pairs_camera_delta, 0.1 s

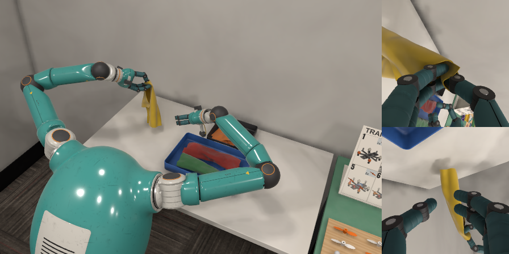R -34 -37 1590, -61 4 79, -76 25 -60, 24, tips 0 -21 146, 12 20 147, -12 20 147. L -194 -193 1626, 72 13 68, 53 -75 -41, 0, tips 0 3 146, 12 -3 147, -12 -4 147. Base. Camera 1163, 5 -77 -64

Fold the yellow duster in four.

R: position x=+0 y=+4 z=-2 rotation rx=+1.8 ry=+0.3 rz=+0.3 grip=+1 thumb thumb_x=+0 thumb_y=+0 thumb_z=+0 index index_x=+0 index_y=+0 index_z=+0 middle middle_x=+0 middle_y=+0 middle_z=+0 | L: position x=-1 y=-9 z=-9 rotation rx=+4.7 ry=+1.8 rz=+6.9 thumb thumb_x=+0 thumb_y=-27 thumb_z=-18 index index_x=+0 index_y=+23 index_z=-13 middle middle_x=+0 middle_y=+21 middle_z=-12 | base forward=+0 left=+0 turn_left=+0.0
